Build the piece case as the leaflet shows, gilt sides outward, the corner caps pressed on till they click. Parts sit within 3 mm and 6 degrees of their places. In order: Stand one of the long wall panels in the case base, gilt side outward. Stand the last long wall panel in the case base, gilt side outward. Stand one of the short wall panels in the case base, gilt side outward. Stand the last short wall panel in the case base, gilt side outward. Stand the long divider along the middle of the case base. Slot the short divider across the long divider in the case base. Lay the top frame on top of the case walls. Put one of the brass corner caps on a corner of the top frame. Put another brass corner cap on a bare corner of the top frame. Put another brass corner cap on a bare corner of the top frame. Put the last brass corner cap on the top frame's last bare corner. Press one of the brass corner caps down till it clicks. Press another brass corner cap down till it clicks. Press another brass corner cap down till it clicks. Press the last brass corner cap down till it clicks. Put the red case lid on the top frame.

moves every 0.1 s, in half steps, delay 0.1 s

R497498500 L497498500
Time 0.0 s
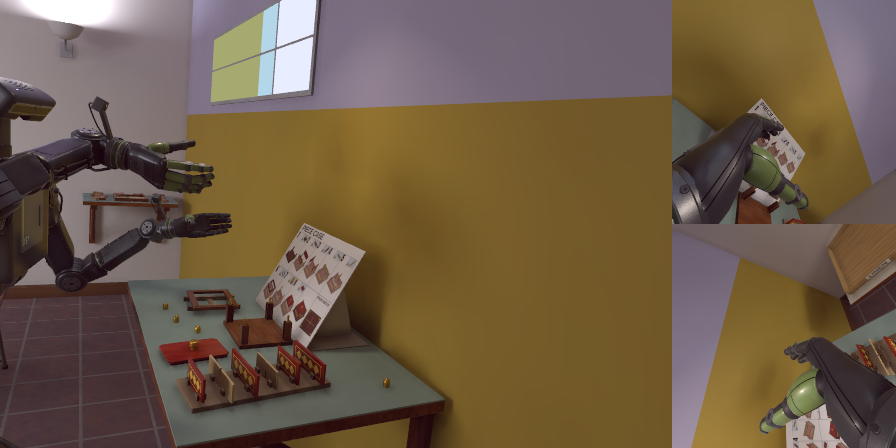C509 R430512522585484551552543426096t515488623i521606624m504606625r487607622l472604602e367530447 L411565640565482426427513433096t515512623i521394624m504394625r487393622l472396602e300621651

R497492500 L497494500
R497480500e500482500 L498482501e500482500
R498464501e500466500 L498464501e498464501
R498452501e500456500 L498450501e503456500
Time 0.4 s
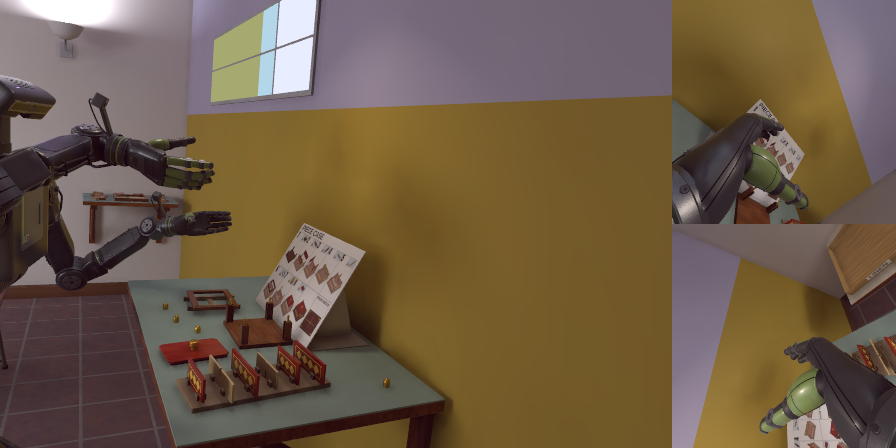C509 R430510522585484551552543426096t515488623i521606624m504606625r487607622l472604602e367529447 L411563640565482426427513433096t515512623i521394624m504394625r487393622l472396602e301620651

R497448500e501456502 L499448498e507458499
R497450500e500456500 L499450498e504458499
R497456500e500458500 L497454500e500458500
R497458500e500458500 L497458500e497458500
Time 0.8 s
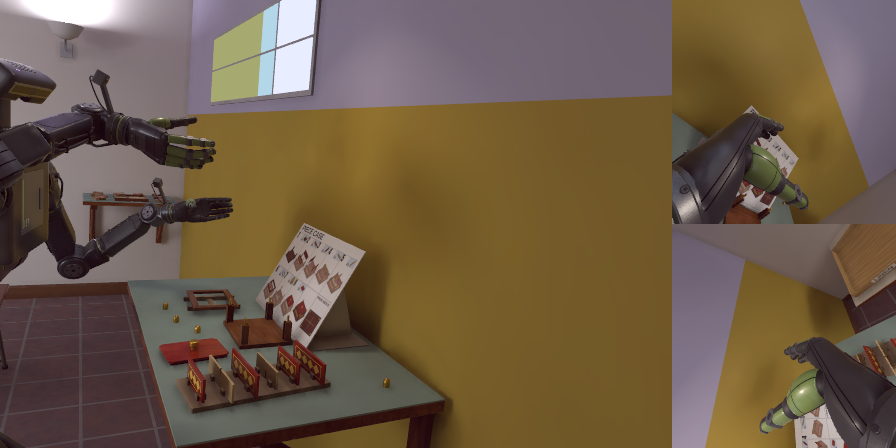C509 R430500522585484551552543426096t515488623i521606624m504606625r487607622l472604602e367519448 L411552640565482426427513433096t515512623i521394624m504394625r487393622l472396602e301610651

R497458500e500458500 L497458500e497458500
R497458500e500458500 L497460500e497458500
R497468500e499462498 L497468500e493460501
R497484500 L497484500e493476501
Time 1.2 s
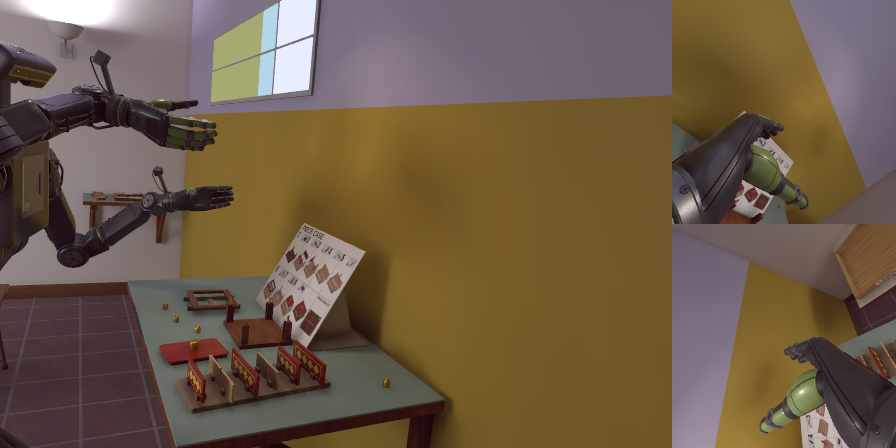C509 R430490522585484551552543426096t515488623i521606624m504606625r487607622l472604602e367509447 L411542640565482426427513433096t515512623i521394624m504394625r487393622l472396602e301601651

hold
hold
hold
hold
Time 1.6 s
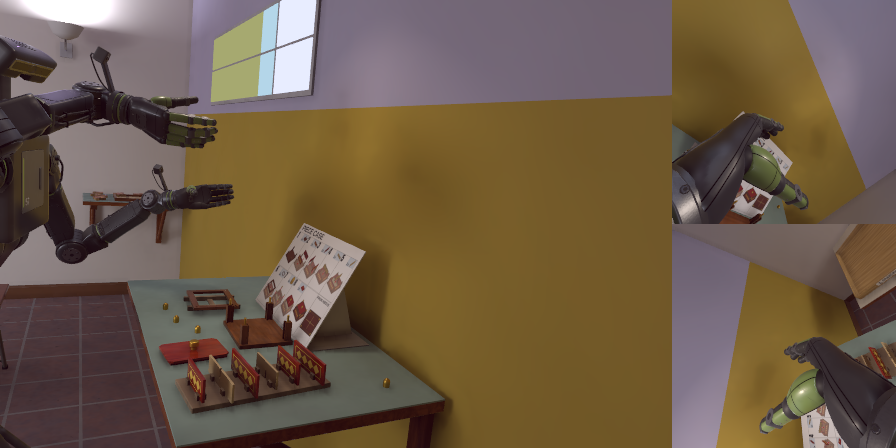C509 R430489522585484551552543426096t515488623i521606624m504606625r487607622l472604602e367507447 L411542640565482426427513433096t515512623i521394624m504394625r487393622l472396602e300598651

hold
B502496497
B505487491
B508475483
L504496489 B512464475
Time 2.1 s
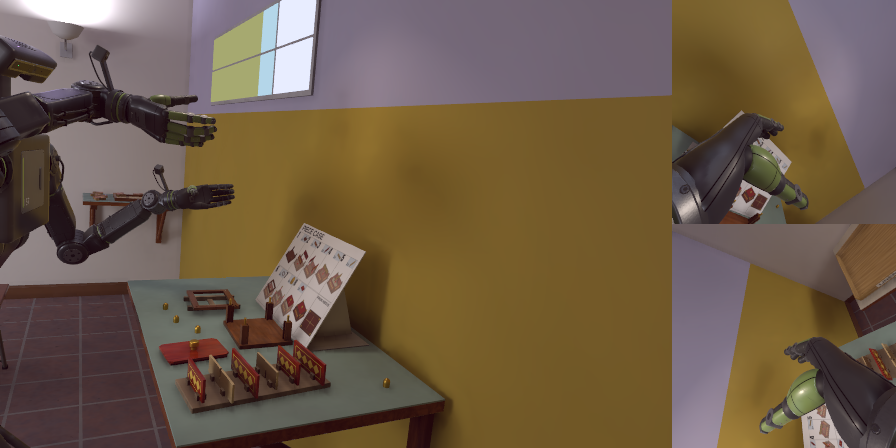C509 R430488520585484550551542425096t515488623i521606624m504606625r487607622l472604602e367507444 L413542638564482425426513434096t515512623i521394624m504394625r487393622l472396602e303598649

B515455469
B517448465
B518444462
B519442460
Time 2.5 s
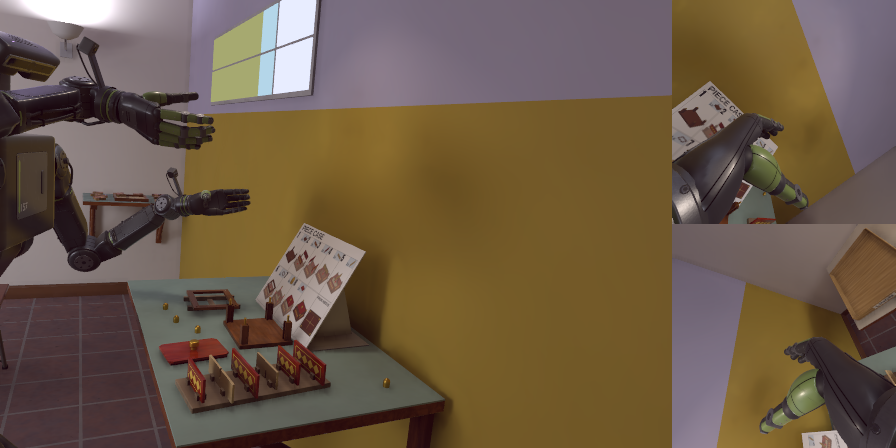C509 R437489489590484542544543421096t515488623i521606624m504606625r487607622l472604602e366507421 L430542608557482420421513441096t515512623i521394624m504394625r487393622l472396602e322598631

B518442459
B518443461
B517448464
B515455468
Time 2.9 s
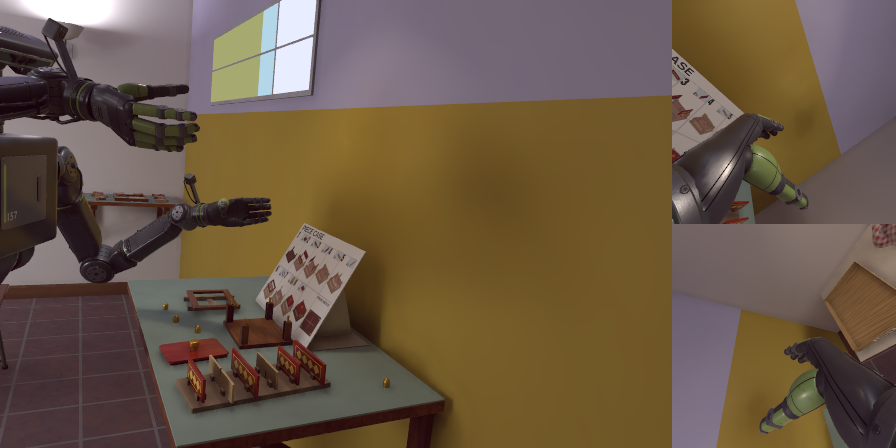C509 R441489449594484531534543416096t515488623i521606624m504606625r487607622l472604602e363507391 L449542568547482413414513451096t515512623i521394624m504394625r487393622l472396602e343598604

B512463474
B509472481
B506483488
hold
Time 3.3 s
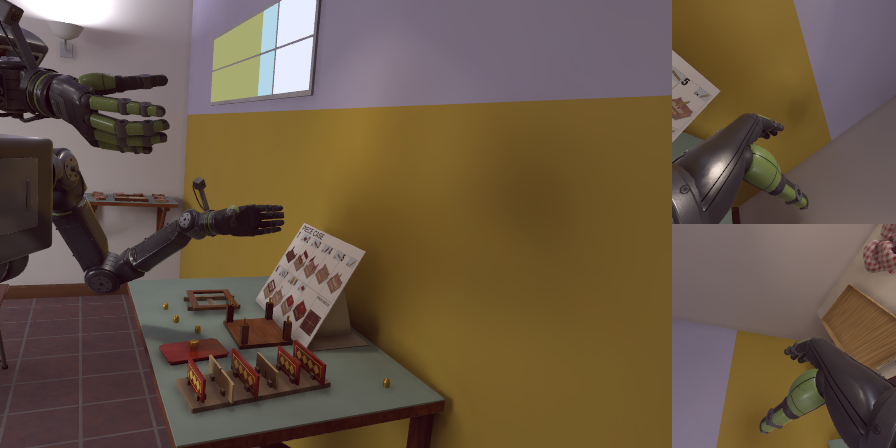C509 R441489421596484523527543414096t515488623i521606624m504606625r487607622l472604602e358506370 L459541540540483410410513458096t515512623i521394624m504394625r487393622l472396602e356598585

hold
hold
hold
hold
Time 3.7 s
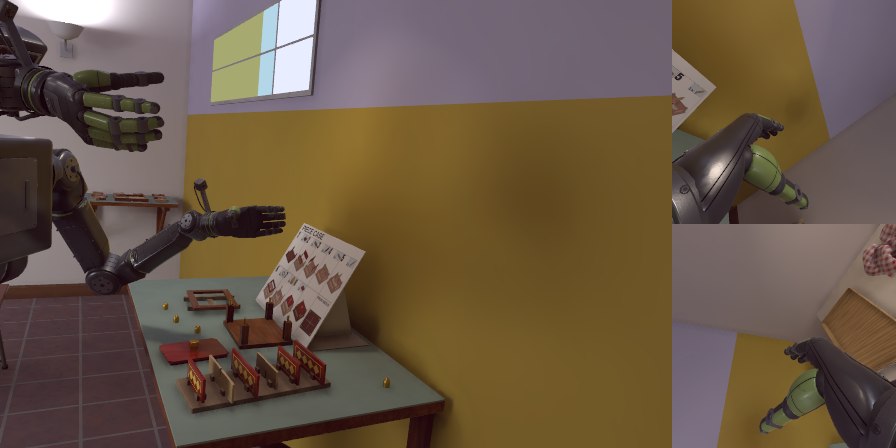C509 R441488421596484522527542414096t515488623i521606624m504606625r487607622l472604602e358506369 L459541539539482410410513459096t515512623i521394624m504394625r487393622l472396602e357597584

hold
hold
hold
hold
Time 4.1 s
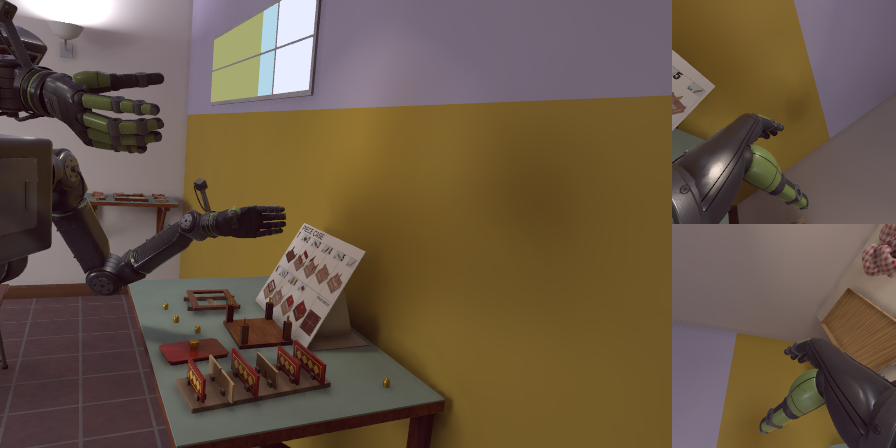C509 R441489419596484522527543414096t515488623i521606624m504606625r487607622l472604602e358507368 L460541537539482410410513459096t515512623i521394624m504394625r487393622l472396602e358598583

hold
Lr500503501
Li501500500m501500500r500525500l501510505
Li502500500m502500500r501555484l504540505
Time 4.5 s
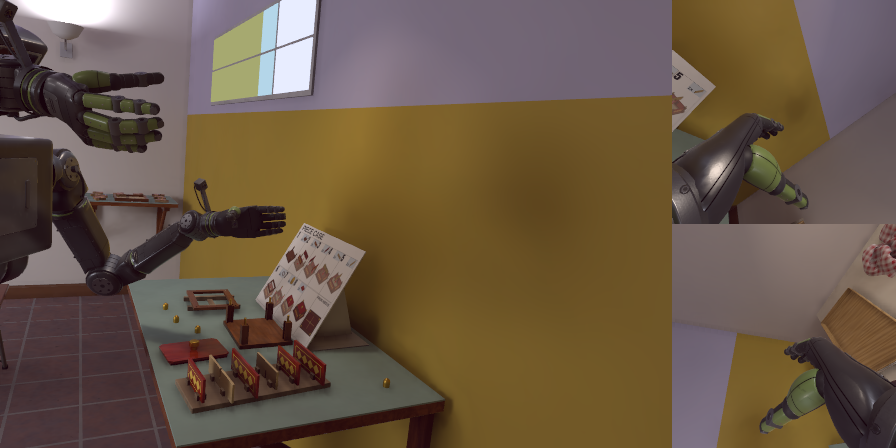C509 R441489420596484522527543414096t515488623i521606624m504606625r487607622l472604602e358507368 L460541538539482410410513459096t515512623i521394624m504394625r487394622l472396602e358598583

Li502500500r502558458l507562483
Lr502536448l506550456
Lr501511463l503522457
Ll500501478
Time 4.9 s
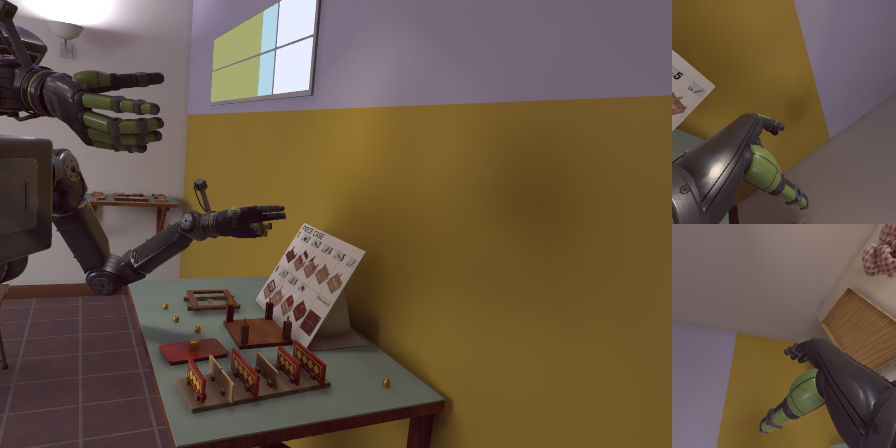C509 R441489420596484522527543414096t515488623i521606624m504606625r487607622l472604602e358507368 L460541538539482410410513459096t515512623i523395624m506394625r489459582l478460585e358598583

Lr500499496l500500494
R500500503t500506501i500494501m500493500r500493500l500495503 Lt500494501i500509501m500507500r501500499l500499496
R502506512503498503500t500512501i500488501m500488500r500488500l500491505 Lt500488501i500515501m500512500
R503514526506494508500t500513501i500486501m500488500r500488500l501491504 Lt500487501i501513500m500512500
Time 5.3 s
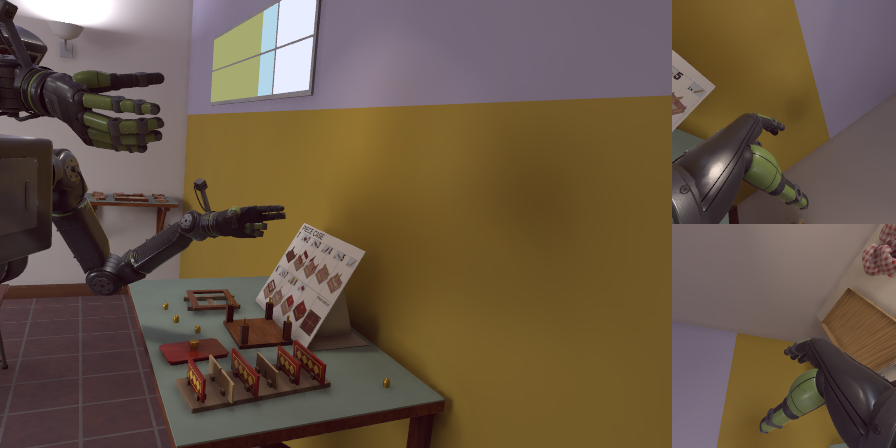C509 R441489420596484522527543414096t515490624i521604625m504604625r488605622l472603603e358507369 L460541538539482410410513459096t515511623i523397625m506396625r490460566l478462562e358598583

R507526546512490514500t500512500i500489500m500488500r500488500l501490504 Lt500487500i501511500m500512500
R508538563515488518500t500512500i500489500m500488500r500488500l500492503 Lt500487500i500512500m500512500
R509550576517486520500t500512500i500489500m500488500r500488500l500484502 Lt500487500i500512500m500512500
R506558586518484522500t500512500i500489500m500488500r500488500 Lt500488500i500512500m500512500
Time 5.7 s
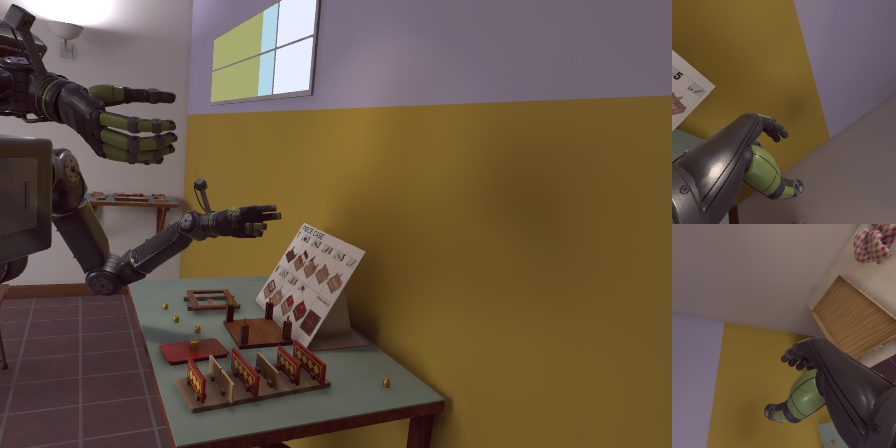C509 R442494427596490526528550418070t515504624i521589626m504590625r488590622l473592608e364505372 L460541538539482410410513459068t515495624i524413625m506410625r491460566l478461560e358598583

R501562588518482522500t500511500i500488500m500488500r500488500l500490499e547490534 Lt500490500i500512500m500512500
R496562586518484522500t500509500i500493500m500489500r500490500l500493499 Lt500491500i500511500m501512500
R492564585517484520500t500503500i500494500m500495500r500495500l500496500 Lt500491500i500505500m501507500
R492560577515486518500t500503500m500497500r500497500l500497500 Lt500497500i500503500m500505500
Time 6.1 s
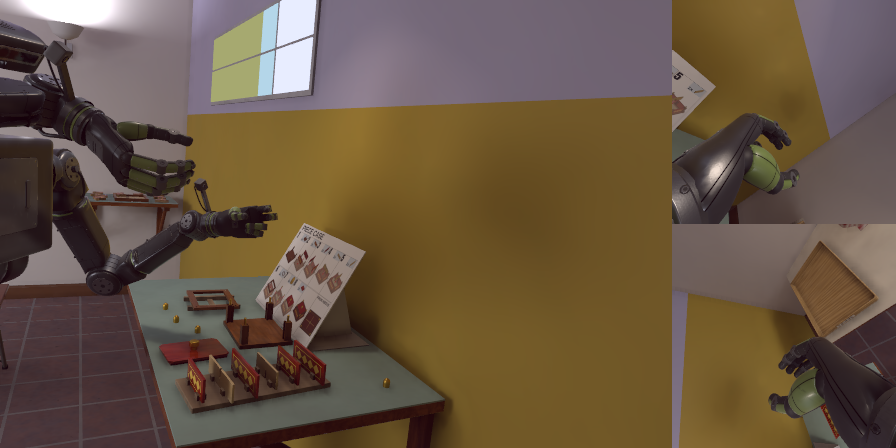C509 R444510448593502538527567431038t515520625i521573626m504572625r488573622l472575609e375503379 L460541538539482410410513459035t515480624i524431625m506428625r491460566l478461560e358598583

R494534546509492511500t500500499m500499500 Lt500496500m500503500e499488524
Rt500507499i500496499m500497499 Lt500498499i500502499m500502499e497476544
Rt499500500i500499500m500499500 Lt501489497i499506498m500505498r500499498l501500498e497472547
Rt500505499i500497499m500499499 Lt500496499i500502499m500502499r499500500l500500499e499474543
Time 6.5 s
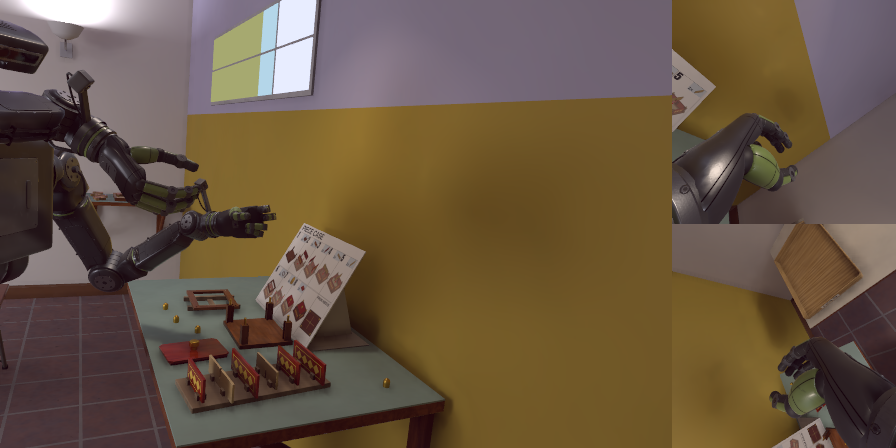C509 R443518460590507544525574438031t515523624i521569625m504569625r488570622l472572609e381504384 L460542538539482410410513459025t515474624i524434625m507433625r491460566l478461560e357595588

R495516519504496505500t500499500i500501500m500501500 L500502497504500502500t501492498i499504499m500504499r499500498l500500498e503480529
R492544556512490514500 L506506498507498505500t501488497i499506499m499506498r500500497l500500497e508490509
R490564579515486518500 L516516497515498508500t499505501i500496501m500498501r500500501l500500501
R487570584515486518500 L526530494524496514500t499509503i501494502
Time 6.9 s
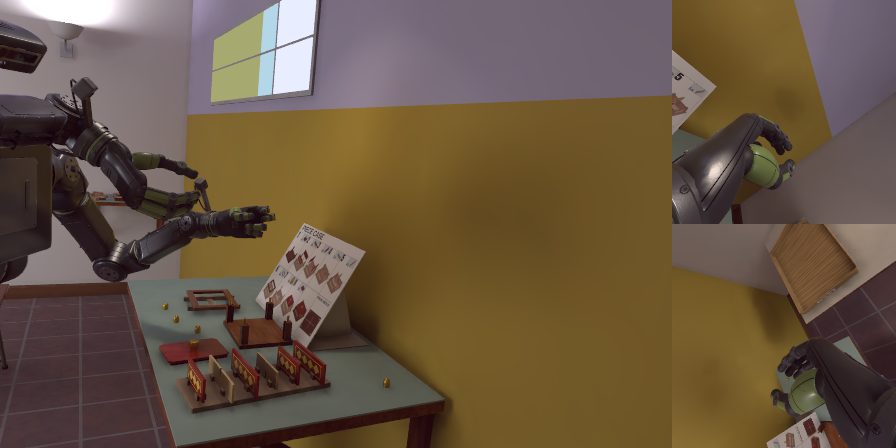C509 R442523465588509547523578442029t515525624i521568625m504569625r488570622l472572609e385505387 L460542538540485409410512458009t516463622i523440624m506439623r490460564l478461557e358591594

R484568584515486518500i500501500e544524547 L535542489534494519500r500500502l500500502
R483566582515486518500 L543556485540494524500m500498501r500500501
R480566579515486518500 L548566483545492525500
R482568578515486518500 L553572482545492525500
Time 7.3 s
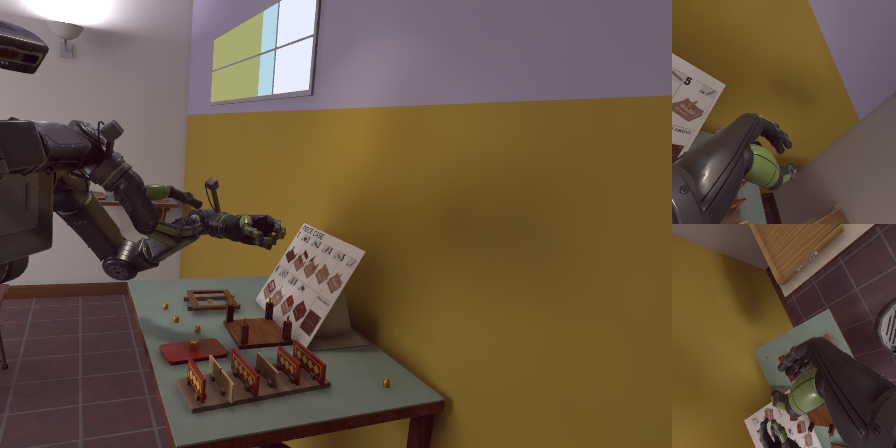C509 R440537482581515556518586452030t515524624i521569625m504569625r488570622l472572609e395511397 L467551536543508410410510458022t515472624i524434625m506435625r490460566l478461559e365589594

R480570576517486520500 L554576481543492527500
R477568576517484520500 L554578481544492528500
R477568576515484518500e523548546 L553578479544494528500
R476568575515486518500 L551576481543494527500
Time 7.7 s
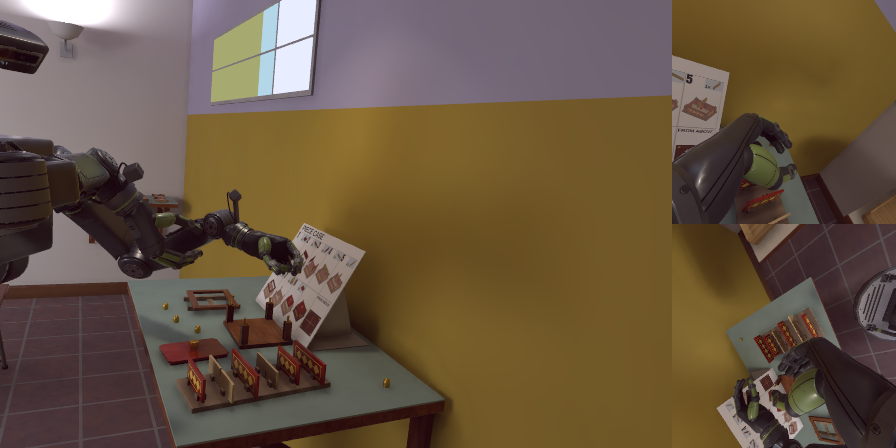C509 R435554502571519568508594466030t515524624i521569625m504569625r488570622l472572609e402522407 L481572532541549423411506456023t515473625i524434625m506434625r490460566l478461559e377585589

R474568571515486518500 L549576480542492525500
R472568573515486518500 L549576480543492527500
R471568571517486517500 L546572480540492526500
R468570571518486519500e502560537 L540568482535494523500
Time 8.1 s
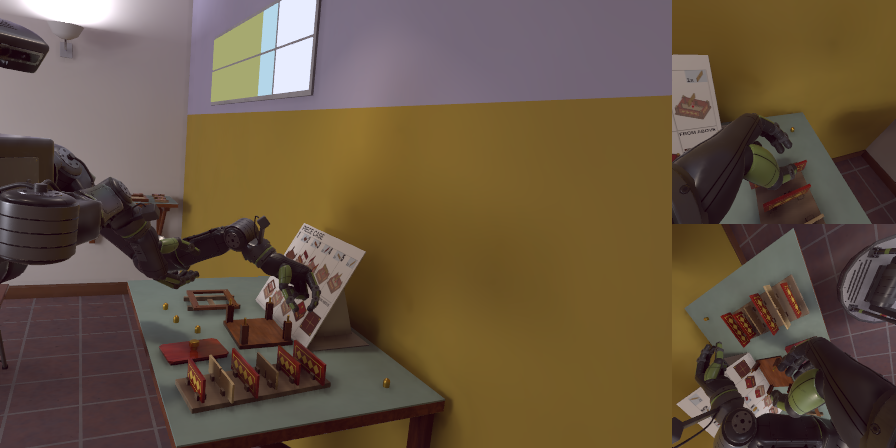C509 R429570520561520577497597478030t515524624i521569625m504569625r488570622l472572609e406535417 L492591529531578446412502453023t515472625i524434625m506434625r490460566l478461559e391580578

R465570571518484522500e498560535 L527558485528496518500
R464570569518484522500e493564535 L515546490520496512500e529480466
R462564563517484520500 L506534495511496507500e518482485
R463558552515484518500 L502522499504498502500e509488498
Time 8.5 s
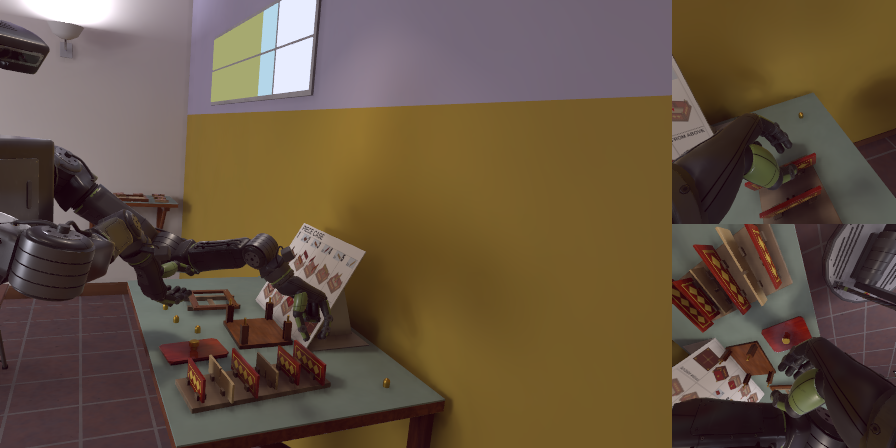C509 R422586536549517585483598490030t515524624i521569625m504569625r488570622l472572609e406549426 L499605527520592466413500450023t515472625i524434625m506434625r490460566l478461559e400575567

R470544538513488515500 L500508500
R478528524509492511500 L497500500500500500500
R486516512505496506500
L497498497
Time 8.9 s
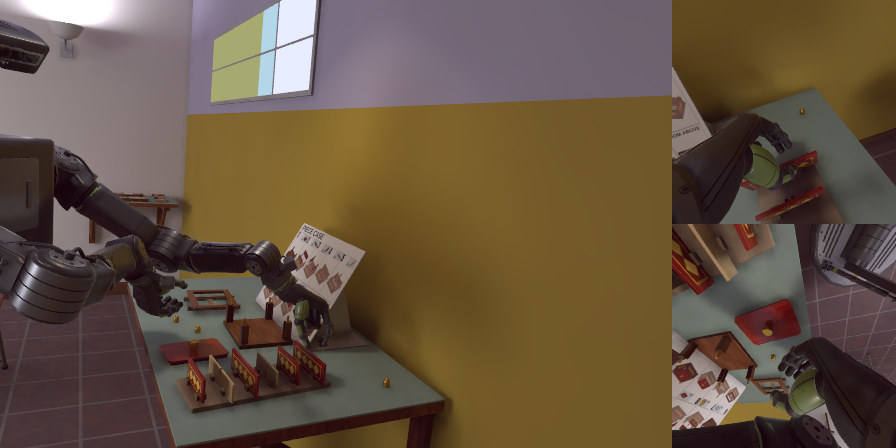C509 R415596546539513591472596498030t515524624i521569625m504569625r488570622l472572609e403558430 L499609527519593467414500449023t515472625i524434625m506434625r490460566l478461559e401574567

hold
hold
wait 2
R497496497
R496496495 L496494498
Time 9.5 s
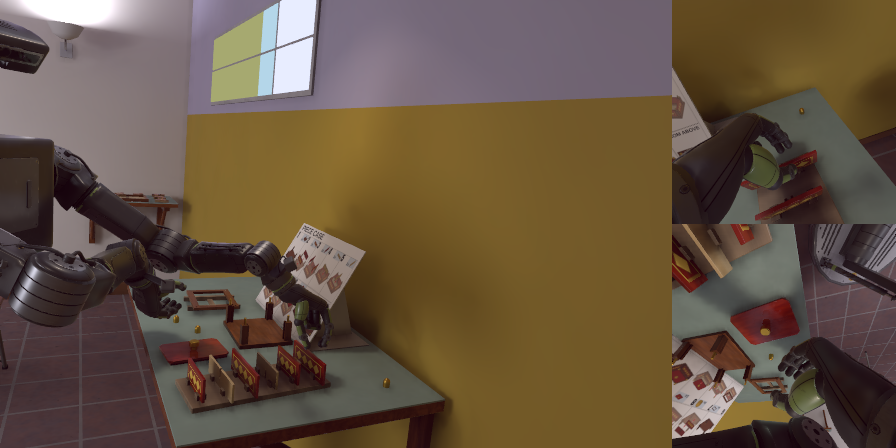C509 R415597547539513591472596498030t515524624i521569625m504569625r488570622l472572609e403558431 L499609527519593467414500449023t515472625i524434625m506434625r490460566l478461559e401574567

L495494497
hold
hold
hold
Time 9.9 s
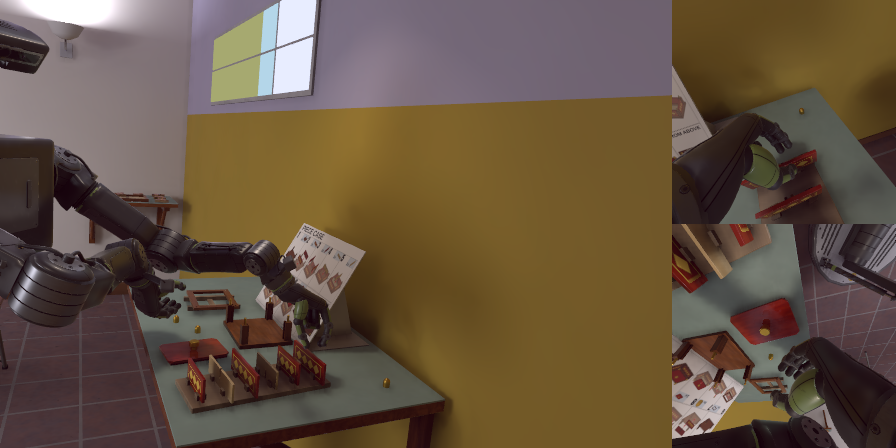C509 R415596546539513591472596498030t515524624i521569625m504569625r488570622l472572609e403558430 L499608527519593467414500449023t515472625i524434625m506434625r490460566l478461559e401574567

L500504497
L499512496
L501522494502498499500
L501530494
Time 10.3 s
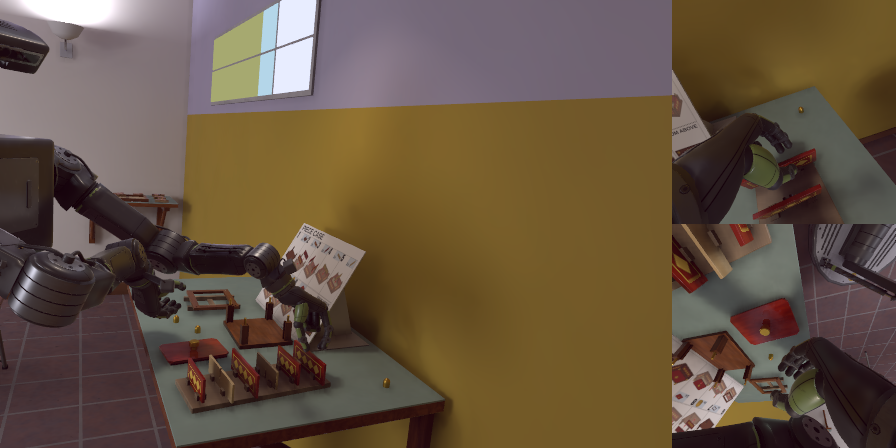C509 R415596546539513591472596498030t515524624i521569625m504569625r488570622l472572609e403558430 L499611527519593468414500449023t515472625i524434625m506434625r490460566l478461559e401574567

L499532493500498500500
L499530496
L499522498
L497512500
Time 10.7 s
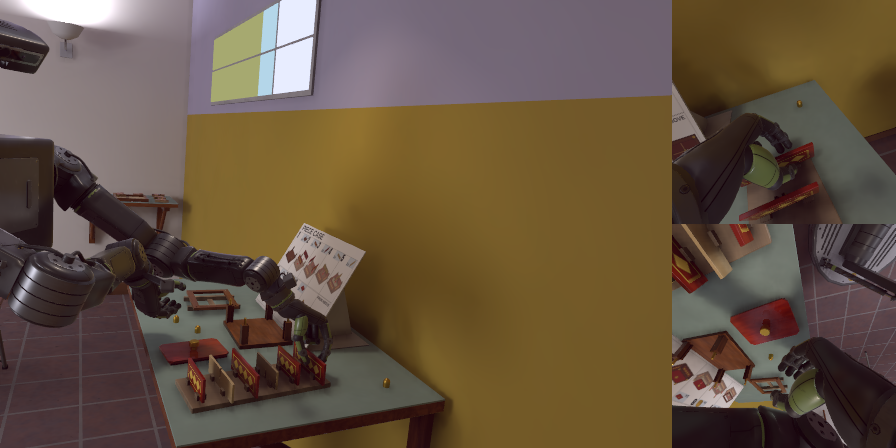C509 R415596546539513591472596498030t515524624i521569625m504569625r488570622l472572609e403558430 L500618526519593468415500448023t515472625i524434625m506434625r490460566l478461559e400576564

hold
hold
hold
Lt501488500i498506500m497506501
hold
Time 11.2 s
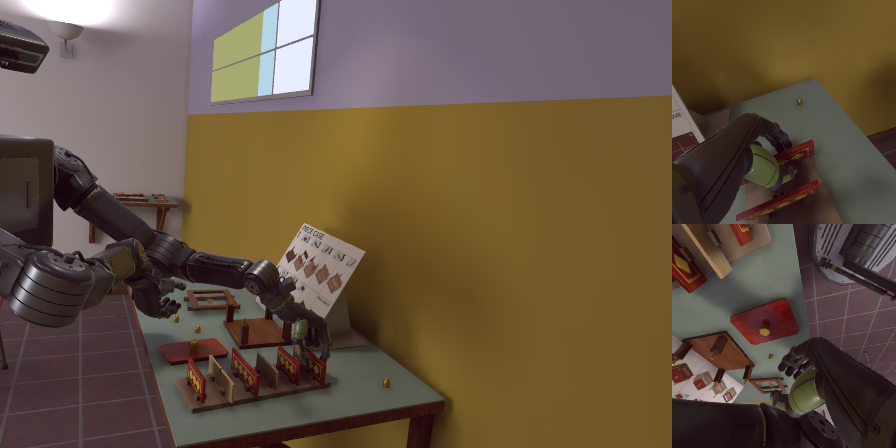C509 R415596546539513591472596498030t515524624i521569625m504569625r488570622l472572609e403558430 L499619526520593468415500448023t515472625i524434625m506434625r490460566l478461559e400577564

Li498506500m498507501
Li499506500m500507499
Li499506500
Lm501505498
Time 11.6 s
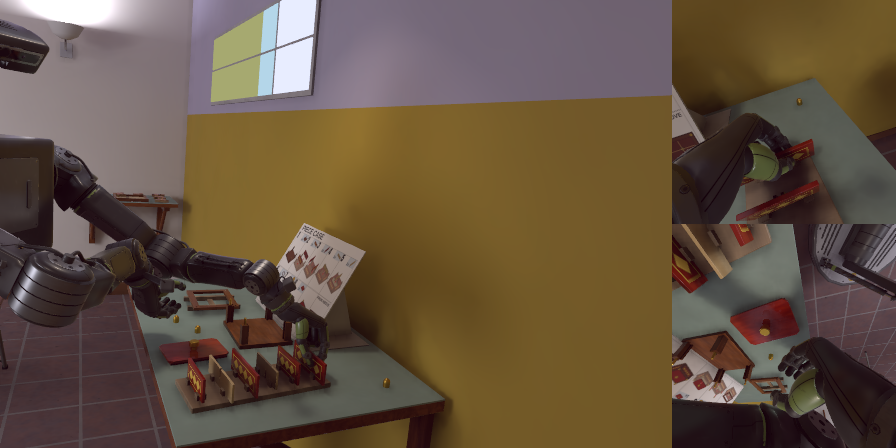C509 R415596546539513591472596498030t515524624i521569625m504569625r488570622l472572609e403558430 L499619526520593468415500448004t516461625i521441626m503442627r490460566l478461559e400577564

Lt499498499i500505499m501506497
Lt499496498i500506498m501508497
Lt499494497i500506497m501508496
Lt499491497i500504498m500507497
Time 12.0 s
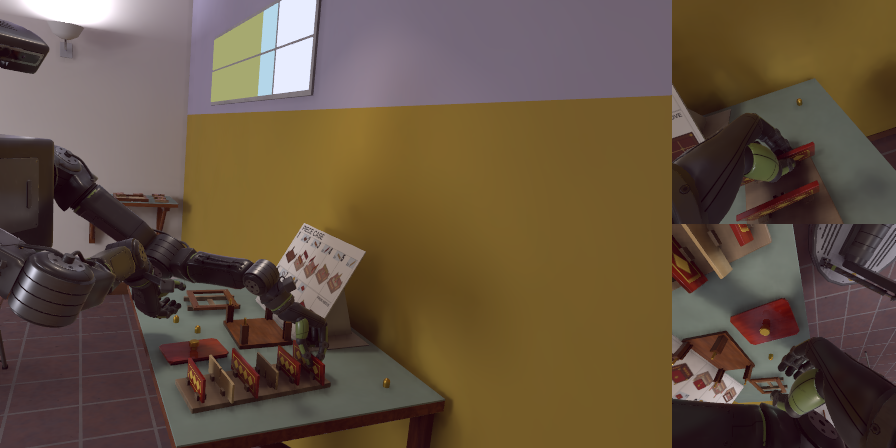C509 R415596546539513591472596498030t515524624i521569625m504569625r488570622l472572609e403558430 L500619526520593468415500448003t516463625i521445626m504445625r490460566l478461559e400577564

Lt499487496
hold
hold
hold
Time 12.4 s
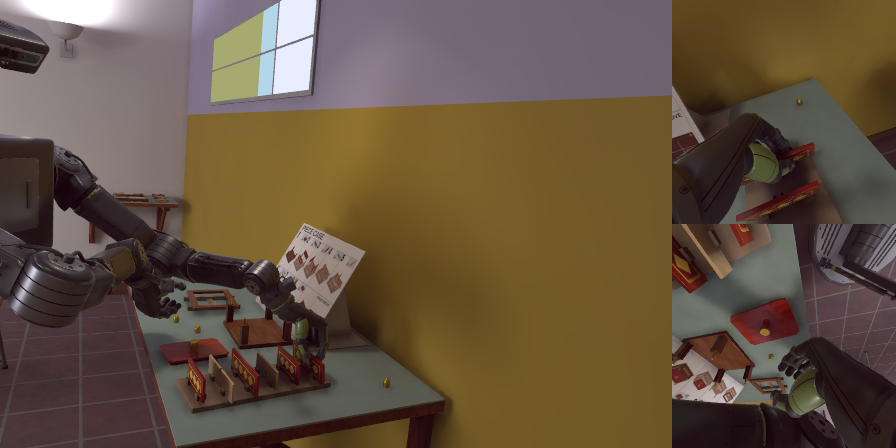C509 R415596546539513591472596498030t515524624i521569625m504569625r488570622l472572609e403558430 L500619526520593468415500448002t515463624i522446625m504446625r490460566l478461559e400577564

L499494498
L499492498
L499490498
L497488500
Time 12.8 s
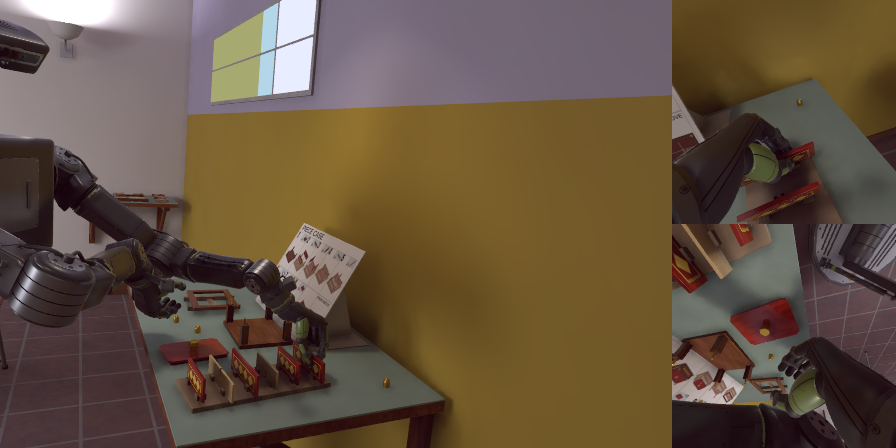C509 R415596546539513591472596498030t515524624i521569625m504569625r488570622l472572609e403558430 L500619526520593468415500448001t515463624i522446625m504446625r490460566l478461559e400576564

L497484500
L497476497
L496464498
L493450504
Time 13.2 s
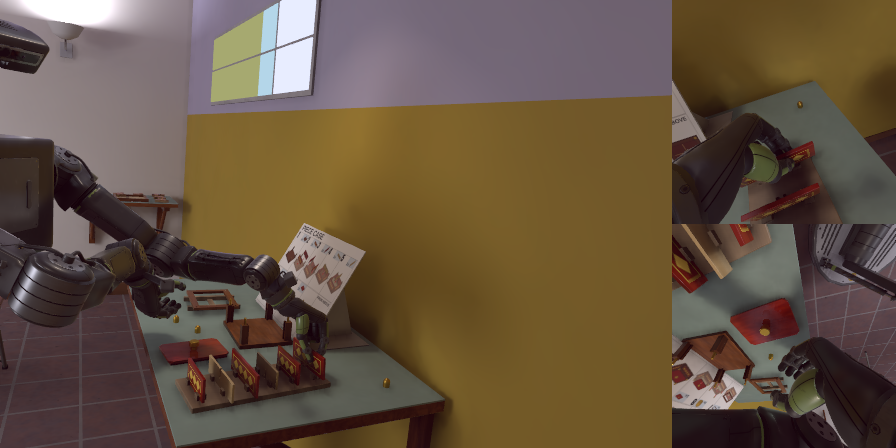C509 R415596546539513591472596498030t515524624i521569625m504569625r488570622l472572609e403558430 L500616526520593468415500448001t515463624i522446625m504446625r490460566l478461559e400576564

L485440510
L471440524500502500500e495490541
L457448539500504500500e483494558
L443462553500504500500
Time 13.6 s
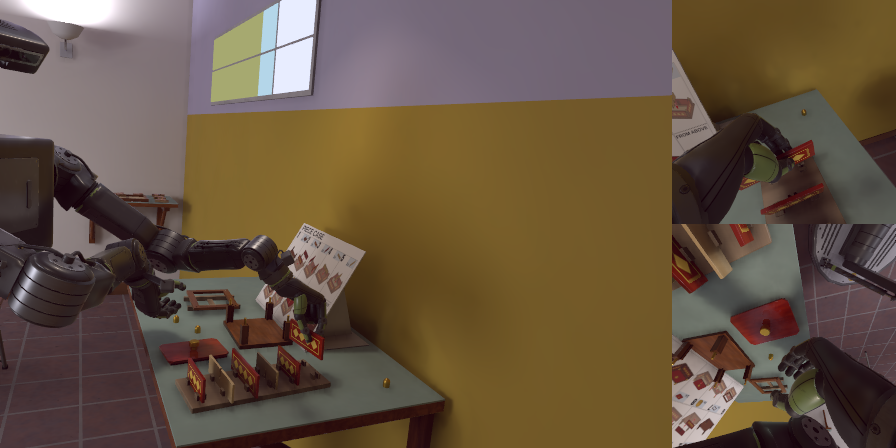C509 R415596546539513591472596498030t515524624i521569625m504569625r488570622l472572609e403558430 L497604529520593468414500448001t515463624i522446625m504446625r490460566l478461559e400574570

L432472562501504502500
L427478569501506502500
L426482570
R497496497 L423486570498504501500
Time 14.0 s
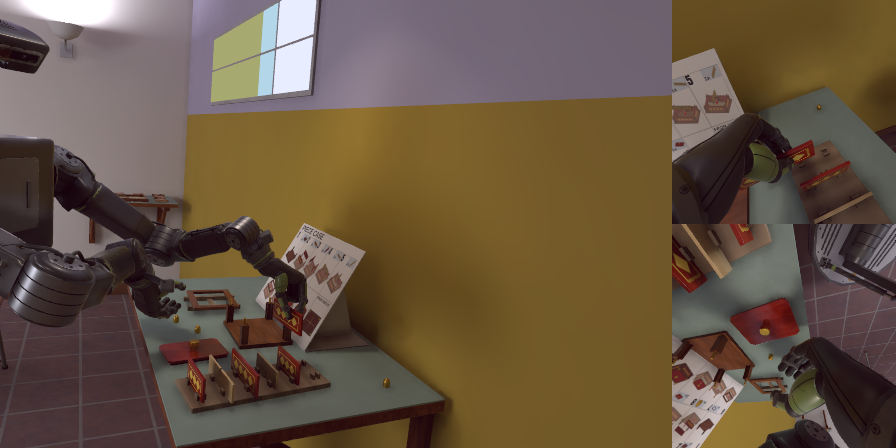C509 R414596546539513591472596498030t515524624i521569625m504569625r488570622l472572609e403558430 L483598542519593468413501451001t515463624i522446625m504446625r490460566l478461559e390575587

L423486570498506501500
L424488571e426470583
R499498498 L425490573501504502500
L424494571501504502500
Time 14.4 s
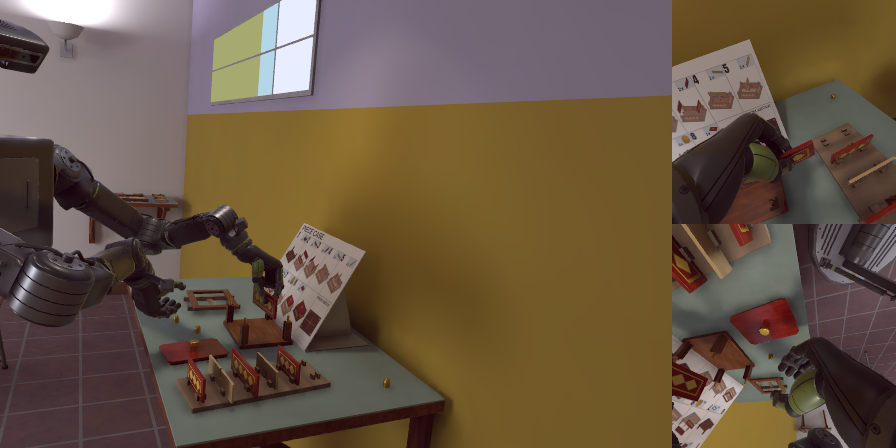C509 R414596546539513591472596498030t515524624i521569625m504569625r488570622l472572609e403558430 L467595558518593467411501454001t515463624i522446625m504446625r490460566l478461559e375572605

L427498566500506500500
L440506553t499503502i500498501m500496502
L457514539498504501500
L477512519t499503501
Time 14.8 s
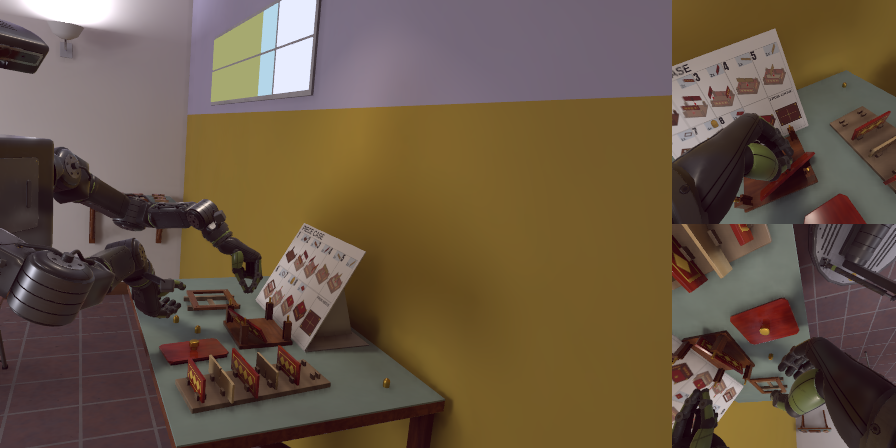C509 R414596546539513591472596498030t515524624i521569625m504569625r488570622l472572609e403558430 L452595573517593467410501457000t514458623i522447625m504449624r490460566l478461559e357560620

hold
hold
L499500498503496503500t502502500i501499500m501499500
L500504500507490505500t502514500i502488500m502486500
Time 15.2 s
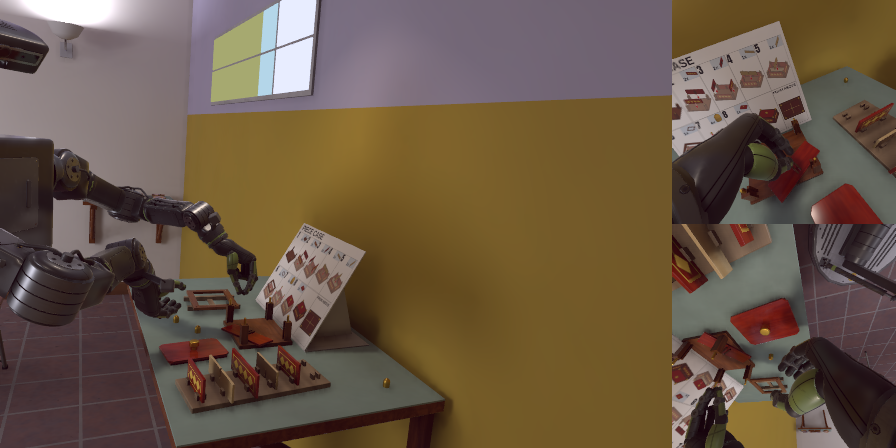C509 R415596546539513591472596498030t515524624i521569625m504569625r488570622l472572609e403558430 L449597575516593466409500458000t513461624i522446626m504446626r490460566l478461559e353556622

L504512499511484507500t501526500i502474500m502475500
L509520498515476511500t500527500i501477500m501478500
L513532497521468516500i500482500m500482500
L514542498524464519500
